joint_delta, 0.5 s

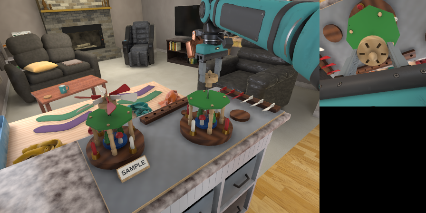R joints 35 -3 87 0 96 -21, 516 -321 1114, 0 0 -100, 25 97 0, 61. Camera 177 256 1350, 64 -60 -48, -70 -71 -5

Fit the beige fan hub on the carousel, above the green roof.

R499496513497486501492
